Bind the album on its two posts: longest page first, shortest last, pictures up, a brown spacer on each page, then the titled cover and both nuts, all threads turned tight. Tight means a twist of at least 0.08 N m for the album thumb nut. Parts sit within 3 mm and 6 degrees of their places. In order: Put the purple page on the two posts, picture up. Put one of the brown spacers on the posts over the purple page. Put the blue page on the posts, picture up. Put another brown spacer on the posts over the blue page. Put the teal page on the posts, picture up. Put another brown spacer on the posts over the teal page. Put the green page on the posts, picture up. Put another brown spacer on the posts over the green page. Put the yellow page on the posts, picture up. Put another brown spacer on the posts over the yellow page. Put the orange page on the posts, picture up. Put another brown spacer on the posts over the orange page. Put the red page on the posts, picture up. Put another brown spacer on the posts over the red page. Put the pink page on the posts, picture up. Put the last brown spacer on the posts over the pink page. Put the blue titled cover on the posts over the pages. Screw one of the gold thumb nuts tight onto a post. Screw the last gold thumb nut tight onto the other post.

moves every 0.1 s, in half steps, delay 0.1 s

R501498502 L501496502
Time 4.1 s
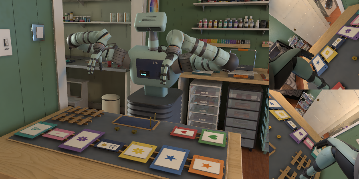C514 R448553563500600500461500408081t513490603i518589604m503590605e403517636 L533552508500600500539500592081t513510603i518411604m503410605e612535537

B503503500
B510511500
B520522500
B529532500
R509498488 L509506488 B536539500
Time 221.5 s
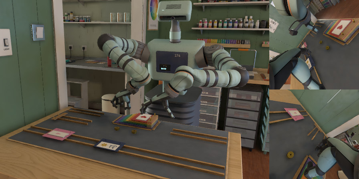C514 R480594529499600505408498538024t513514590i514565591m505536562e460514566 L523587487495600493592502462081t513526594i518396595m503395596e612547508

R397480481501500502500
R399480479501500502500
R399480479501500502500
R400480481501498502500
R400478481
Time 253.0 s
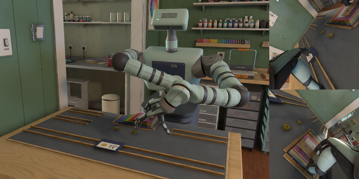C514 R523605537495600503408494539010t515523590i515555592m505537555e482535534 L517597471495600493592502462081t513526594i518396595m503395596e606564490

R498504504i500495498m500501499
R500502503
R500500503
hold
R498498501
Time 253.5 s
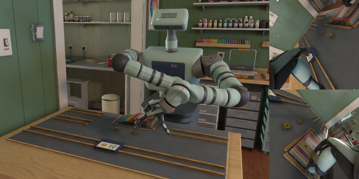C514 R523606538495600503408494539011t515523590i514555592m505538554e482537534 L517597471495600493592502462081t513526594i518396595m503395596e606564490

R500500500
hold
R501500504
R499502506
R498506504
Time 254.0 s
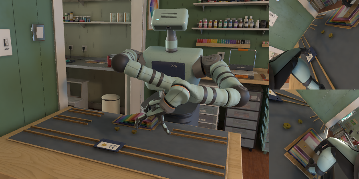C514 R523607538495600503408494539011t515523590i514555592m505538554e482537534 L517597471495600493592502462081t513526594i518396595m503395596e606564490

R498506501
R498504501
hold
hold
R500498503
hold
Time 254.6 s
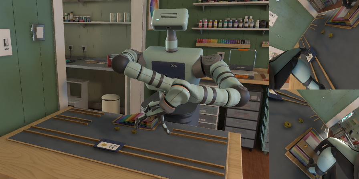C514 R523608538495600503408494539011t515523590i515555591m505538554e482538534 L517597471495600493592502462081t513526594i518396595m503395596e606564490

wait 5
Rt500501500i501497499
Rt500501500i500499500
Rt500499500i500501500
Rt500498500i500502500
Rt500497500i500503500
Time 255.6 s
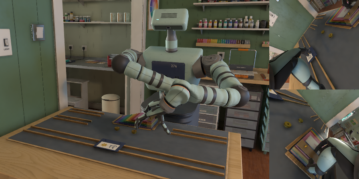C514 R523608538495600503408494539012t515522591i514556592m505538554e482538534 L517597471495600493592502462081t513526594i518396595m503395596e606564490

Rt499497500i499503500
Rt499492500i499510500m500499503
Rt499494500i498511500m500500505
Ri498512500m500500505
Ri498513501m500500505
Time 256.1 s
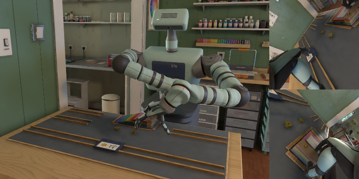C514 R523609537495600503408494538022t514514591i514559590m505537559e482538534 L517597471495600493592502462081t513526594i518396595m503395596e606564490

Ri498513501
Ri498513502
Ri498514502
Ri498515502m500500501
Ri498516503
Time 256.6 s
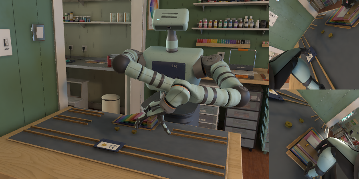C514 R523608537495600503408494538023t514514591i514561589m505537562e482538534 L517597471495600493592502462081t513526594i518396595m503395596e606564490

Ri497517503
R492496506i497518503
R492494506i497518502
R490492507i497519502
R490490507
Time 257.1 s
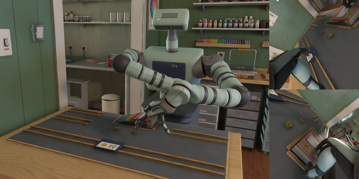C514 R524608537495600503408494538023t514514591i514562590m505537562e482537534 L517597471495600493592502462081t513526594i518396595m503395596e606564490

R492488506i497520502
R492490506
R490490507i497520501 L498496504
R490488507i497520501
R492490506
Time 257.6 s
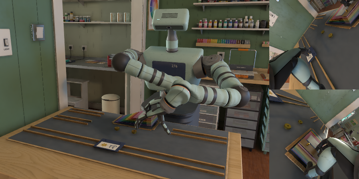C514 R523605537495600503408494538024t514514591i513564591m505537562e482535534 L517597471495600493592502462081t513526594i518396595m503395596e606564490

R492492506i497520501
hold
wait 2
R493500508
R493502508
R495506506
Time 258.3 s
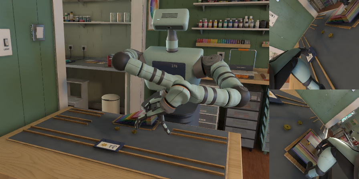C514 R524604537495600503408494538025t514514591i513565591m505537562e482535534 L517597471495600493592502462081t513526594i518396595m503395596e606564490

R496510505
R495510506
R495508506
R495508506
R494506505
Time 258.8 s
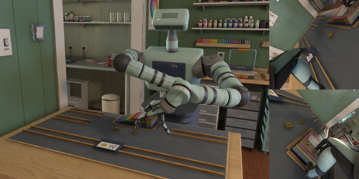C514 R524607537495600503408494538025t514514591i513566592m505537562e483537534 L517597471495600493592502462081t513526594i518396595m503395596e606564490

R494504505
R495504506
R495502506i497518500
R496500505
R496498505i497517500
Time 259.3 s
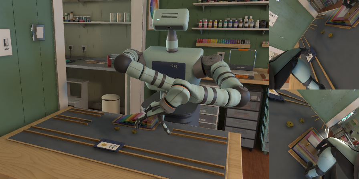C514 R525608536495600503408494538026t514514591i513567592m505537562e484538533 L517597471495600493592502462081t513526594i518396595m503395596e606564490

hold
R495496506i498515500
Ri498514501
hold
Ri498513501
Ri498512501
R496498505i497511501
R500498503
R501496502i498510501
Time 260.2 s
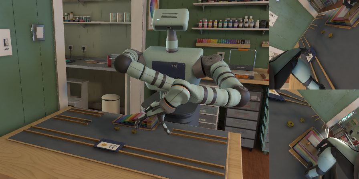C514 R526608536495600503408495538027t514513591i513568592m505537562e485538533 L517597471495600493592502462081t513526594i518396595m503395596e606564490

R502496503i498508500
R502498503
R501500502i499502500
Ri499499500
R500498503i500497500
Ri500495500
